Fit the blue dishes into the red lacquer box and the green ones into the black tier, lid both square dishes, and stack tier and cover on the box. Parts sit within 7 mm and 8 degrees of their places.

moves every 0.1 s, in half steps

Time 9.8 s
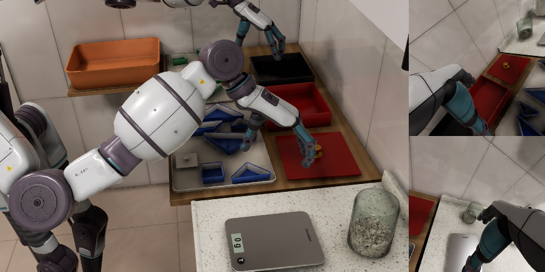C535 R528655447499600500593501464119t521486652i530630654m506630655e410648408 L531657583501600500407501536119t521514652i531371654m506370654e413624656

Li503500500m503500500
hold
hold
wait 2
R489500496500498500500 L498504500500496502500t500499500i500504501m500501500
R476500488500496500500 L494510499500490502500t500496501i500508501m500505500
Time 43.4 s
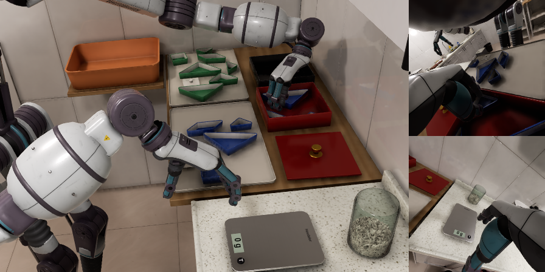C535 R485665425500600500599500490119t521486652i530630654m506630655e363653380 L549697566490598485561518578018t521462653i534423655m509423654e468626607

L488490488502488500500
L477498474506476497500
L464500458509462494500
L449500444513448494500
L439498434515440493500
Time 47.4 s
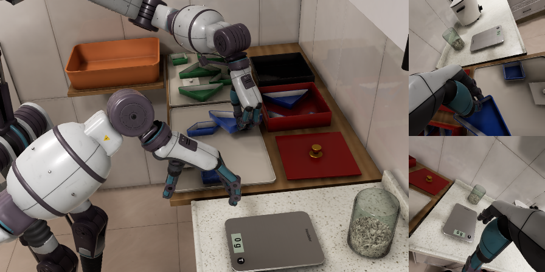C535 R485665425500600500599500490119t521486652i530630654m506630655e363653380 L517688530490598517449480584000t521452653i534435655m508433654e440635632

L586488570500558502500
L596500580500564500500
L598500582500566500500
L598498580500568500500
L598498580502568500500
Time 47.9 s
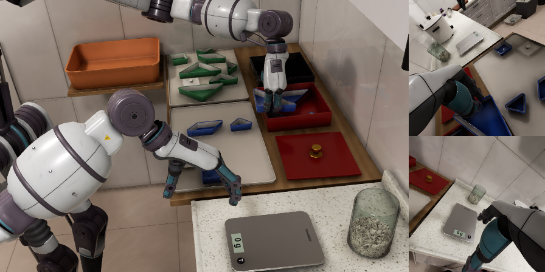C535 R485665425500600500599500490119t521486652i530630654m506630655e363653380 L542687550501598519502481598000t521452653i534435655m508433654e453628626

L600498582502568500500
L596500580502566500500
L588498574504560499500
L576500562506552499500
L554498543506538499500
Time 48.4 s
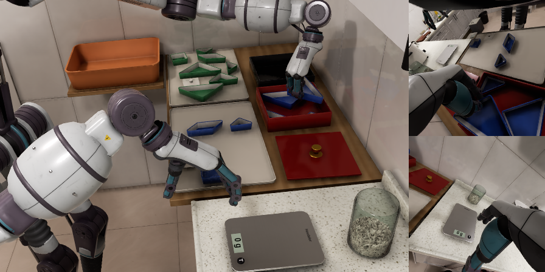C535 R485665425500600500599500490119t521486652i530630654m506630655e363653380 L565687567511598515551482584000t521453653i534435655m508433654e472619606

L533498527506524499500
L515498514
hold
hold
hold
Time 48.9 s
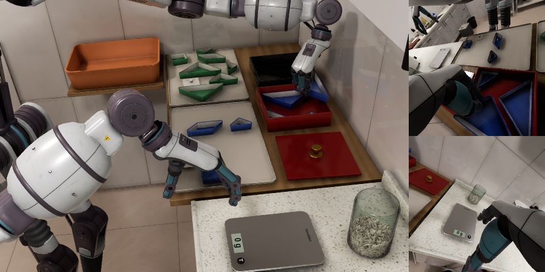C535 R485665425500600500599500490119t521486652i530630654m506630655e363653380 L571687572514598515563480575000t521453653i534435655m508433654e477616600

L498516500503496495500
L496534499503494493500
L494554501503494495500
L498560500
L502562500
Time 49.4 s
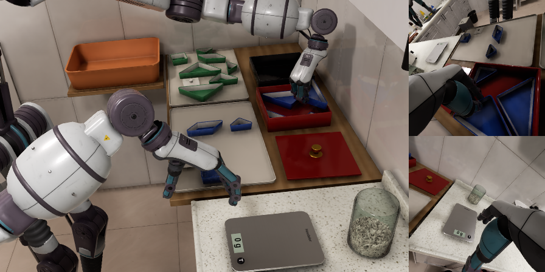C535 R485665425500600500599500490119t521486652i530630654m506630655e363653380 L570696573516597517559477577000t521453653i534435655m508433654e475620600

L504558499
L506544499
L504530499
L502514500
hold
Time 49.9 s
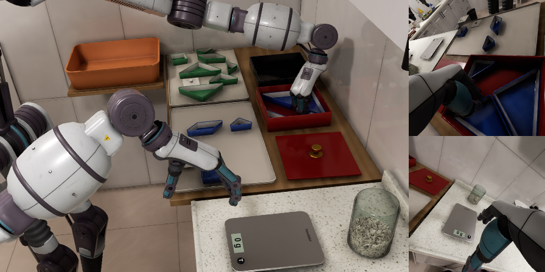C535 R485665425500600500599500490119t521486652i530630654m506630655e363653380 L571707572516597517559477577000t521452653i534434655m508433654e476622593

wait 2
Lt502487495i498508497m500505497
Lt500496499i499503499m500502499
Lt500501500i500499500m500499500
hold
Lt500501500i500499500m500499500
Li500499500m500499500
Lt500503500i500497500m500497500
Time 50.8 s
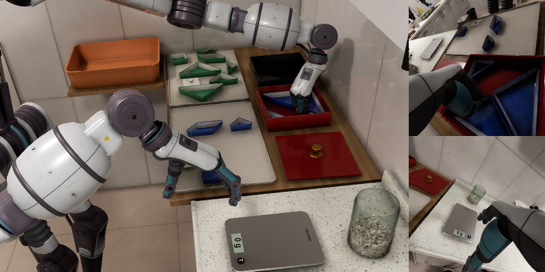C535 R485665425500600500599500490119t521486652i530630654m506630655e363653380 L572707572516597517559476577003t521454653i534432655m508431654e476622593

Lt500506500i500491499m500493500
Lt500507500i500490499m500492500
Lt500504500i500493500
hold
hold
L500498500
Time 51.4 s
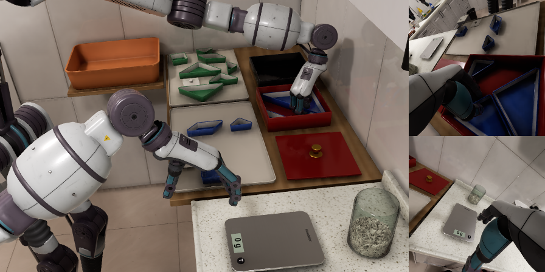C535 R485665425500600500599500490119t521486652i530630654m506630655e363653380 L572707572516597517559476577018t521461653i534422655m508423654e476622593

L500482500i500501500
L500464500
L500446500
L498442500498498500500
L498458500m501500500
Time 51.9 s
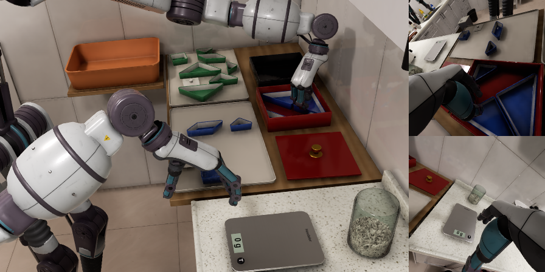C535 R485665425500600500599500490119t521486652i530630654m506630655e363653380 L572697572517597517559476577017t521461653i534423655m508423654e475620599

L494480501
L481496493498496502500
L461500487498490502500e468516548
L432500482496484503500
L404500477494478503500
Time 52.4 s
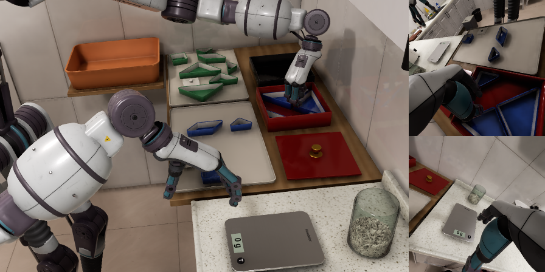C535 R485665425500600500599500490119t521486652i530630654m506630655e363654380 L563695570514597518554478581017t521461653i534423655m509423654e468623609

L389498471494474503500
L383500468492474503500
L380502467491472504500
L381502469491472506500
L379500469491472506500
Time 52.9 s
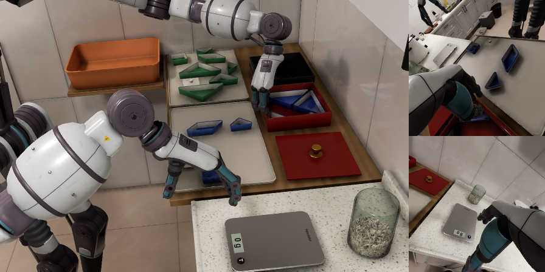C535 R485665425500600500599500490119t521486652i530630654m506630655e363654380 L533694562508598516532482593017t521461653i534423655m509423654e446627634

L379502469492472503500e422474577
L378506467492472503500e428466572
L380510467491472504500
L380518467490472502500
L381522469490472502500
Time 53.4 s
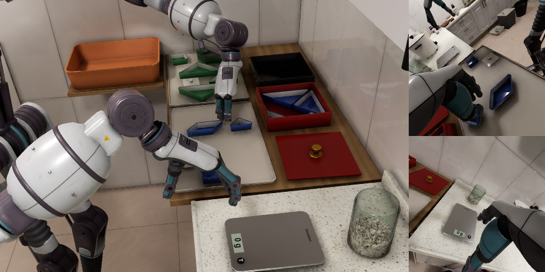C535 R485665425500600500599500490119t521486652i530630654m506630655e363653380 L501697555503599512508488599017t521461653i534423655m509423654e428618652

L391522473492474501500
L406520476492478501500
L434516481494486501500
L459512489496492501500
L481506495
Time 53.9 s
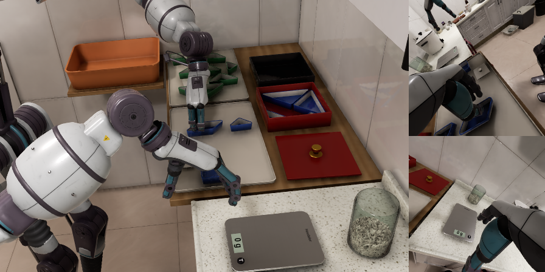C535 R485665425500600500599500490119t521486652i530630654m506630655e363653380 L480701549501600507491493599017t521461653i534423655m509423654e419611660

L494504499498498500500
hold
L500500500
L500502498t500499500i500502500m500501500
L500518498t500495500i500505500m500505500
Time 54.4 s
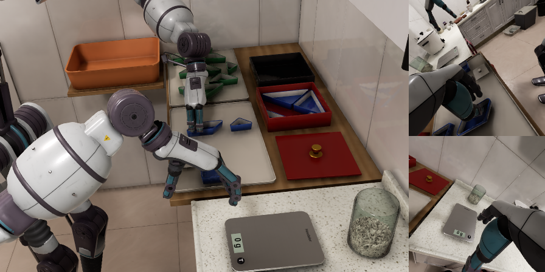C535 R485665425500600500599500490119t521486652i530630654m506630655e363653380 L479702549501600507491494599017t521461653i534424655m509423654e419611660

L502532498500500502500i500506500
L502532498t500495500i499506500m500505500
L502520500t500496500i499506500m500505500
L500510500t500496500i500506500m500505500
Lt500496500i500505500m500505500
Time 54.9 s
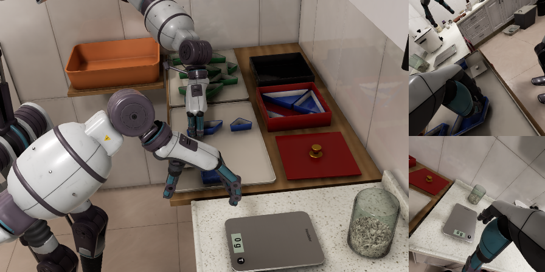C535 R485665425500600500599500490119t521486652i530630654m506630655e363653380 L479708549500600507491493599002t521454653i534432655m509431654e418616658

Lt500501500i500501499m500505500
Lt501494498i499504498m499502499
Lt501487495i498507497m499504497
Lt502481493i498509497m499505496
L500498500t502483494
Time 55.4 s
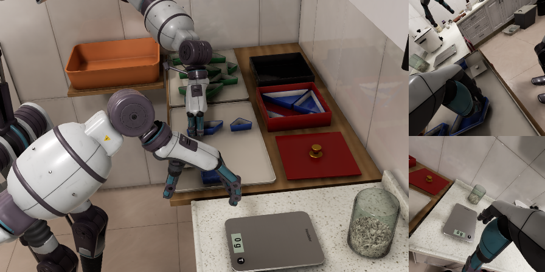C535 R485665425500600500599500490119t521486652i530630654m506630655e363653380 L479708549500600507491493599000t521452653i533434655m509433654e418616658

L500492500m499507497
L500476500
L500458500
L504436501500498500500
L509422504500496500500
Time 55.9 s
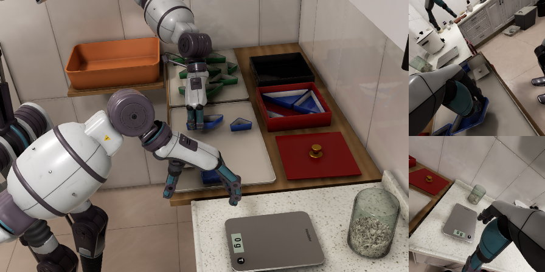C535 R485665425500600500599500490119t521486652i530630654m506630655e363653380 L479699549500600507490493599000t521452653i534435655m509433654e419610660

L526428510498484500500
L546446518498472500500
L570472530500456502500
L588492537500444500500
L599502541500438500500
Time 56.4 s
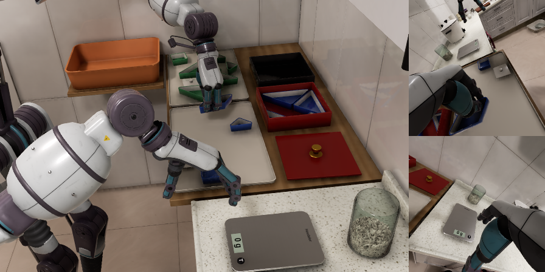C535 R485665425500600500599500490119t521486652i530630654m506630655e363653380 L493688554497600506461494592000t521452653i534435655m509433654e421601663

L601502543502436500500e492546487
L605500544502434498500
L603502542502434498500
L603502544502434498500
L605500542504434497500
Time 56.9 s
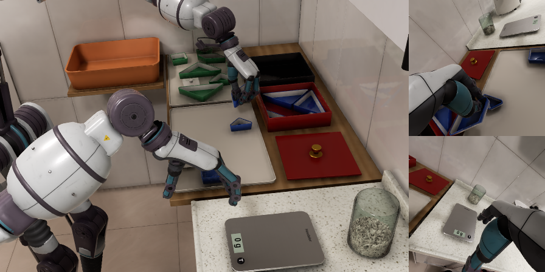C535 R485665425500600500599500490119t521486652i530630654m506630655e363653380 L520688565493600502416493554000t521452653i534435655m509433654e421616657

L605500544504434497500
L601502543504434497500
L592502538504440497500
L579502531504448497500
L557502522504462497500
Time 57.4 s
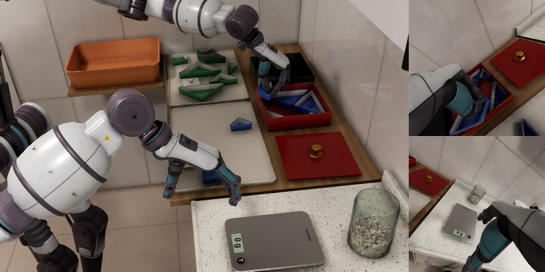C535 R485665425500600500599500490119t521486652i530630654m506630655e363653380 L544688574492600498400492506000t521452653i534435655m509433654e428632643

L535502512504478497500
L515500505504490497500
hold
L500500500502500500500
hold
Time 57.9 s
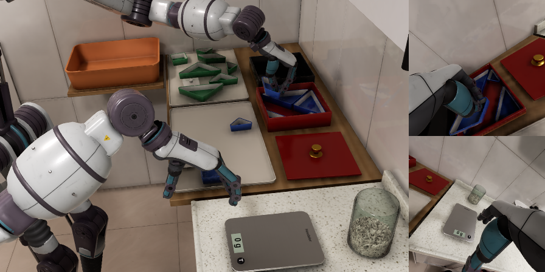C535 R485665425500600500599500490119t521486652i530630654m506630655e363653380 L550688577494600499401493491000t521452653i534435655m509433654e431635639

L500504500
L502514500500494502500
L504528499499488504500
L504544499499488504500
L502554500
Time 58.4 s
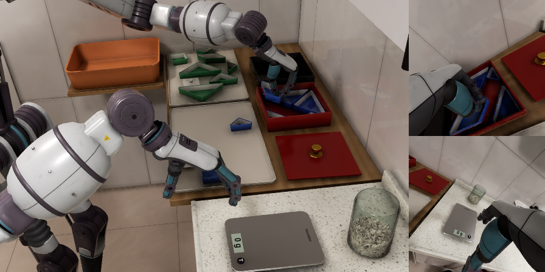C535 R485665425500600500599500490119t521486652i530630654m506630655e363653380 L551694577491600497402491485000t521452653i534435655m509433654e431639636

L498556500
L494552501
L492540501
L494528499
L498514500
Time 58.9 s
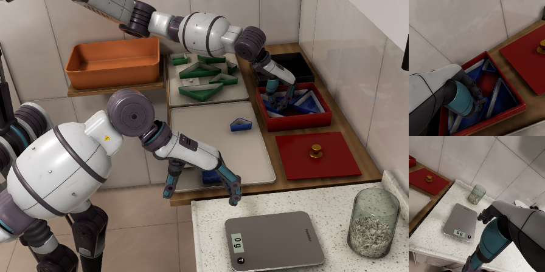C535 R485665425500600500599500490119t521486652i530630654m506630655e363653380 L550706577491600498402491485000t521452653i534435654m509433654e429643633

hold
hold
hold
Lt501492497i499504498m500503498
Lt500499500i500501500m500501500
Lt500501500i500499500m500499500
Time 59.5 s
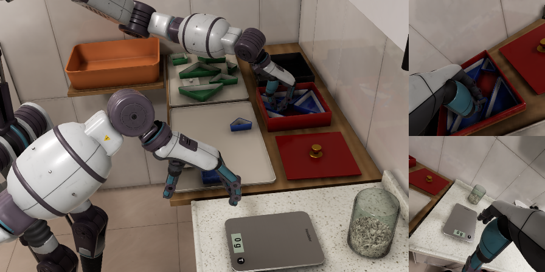C535 R485665425500600500599500490119t521486652i530630654m506630655e363653380 L550706577491600498402491484000t521453653i534435654m509433654e429643633

Li500499500
Lt500500499i500499500m500499500
Lt500500499i500498500m500498500
Lt500504500i500494500m500494500
Lt500508500i500489500m500492500
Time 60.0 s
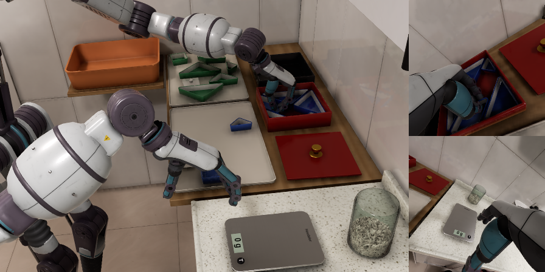C535 R485665425500600500599500490119t521486652i530630654m506630655e363653380 L550706577491600498402491484004t521455652i534432655m509429654e429643633

Lt500507501i500491500
Lt501503500i500495500
Lm500497501
Lt501500500
L500492502m500497501
L500474502m500496501
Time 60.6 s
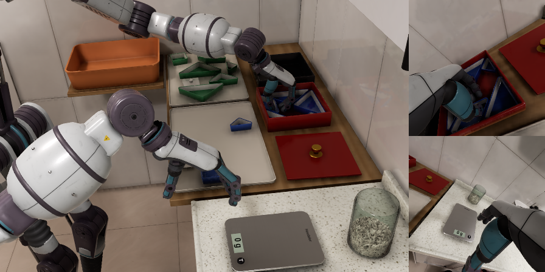C535 R485665425500600500599500490119t521486652i530630654m506630655e363653380 L550706577491600498402491485017t521461653i534423655m509424654e429643633

L502456500
L500444498m501500500
L497454496498498500500
L496474499500496500500m500502499
L484492493500490500500
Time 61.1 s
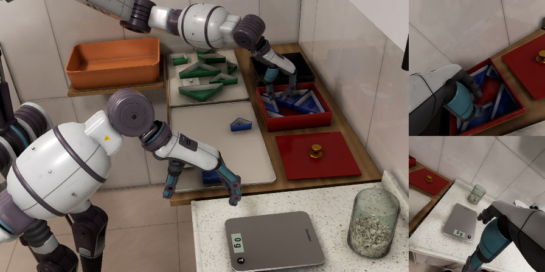C535 R485665425500600500599500490119t521486652i530630654m506630655e363653380 L549695577492600497402491483018t522461653i534423655m510422655e430640636

L471498485500480500500e489510498
L451500474502468500500
L435498465502456498500
L424500459502448498500
L419500458504444499500
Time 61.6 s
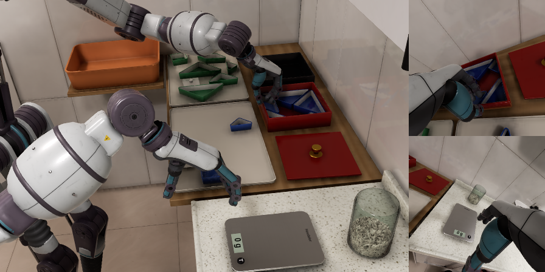C535 R485665425500600500599500490119t521486652i530630654m506630655e363653380 L536694570495600495412493453018t522461653i534423655m509423654e423647632

L424506459506446499500
L430516462504452501500
L446528469504462501500
L464534480504474501500e490530467
L480528489502486502500
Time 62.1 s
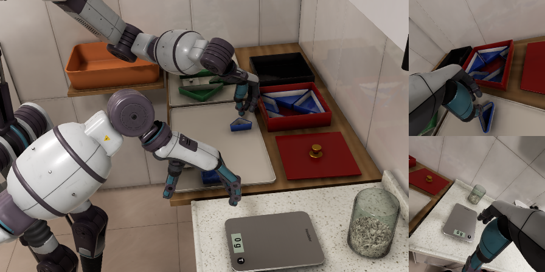C535 R485665425500600500599500490119t521486652i530630654m506630655e363653380 L520699562498600495436495423018t522461653i534423655m509423654e418660621

L491514496
hold
hold
hold
L500520498t500498500i500503500m500503500
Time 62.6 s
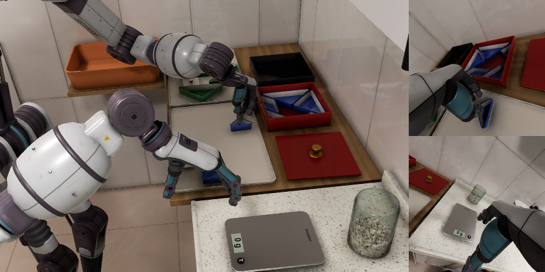C535 R485665425500600500599500490119t521486652i530630654m506630655e363654380 L519701562498600496438495422018t522461653i534423655m509423654e417660620

L500538498t500496500i500505500m500504500
L500540500500498502500i500505500
L502524500t500496500i500505500m500504500
Lt500497500i500505500m500504500
Lt500497500i500505500m500504500
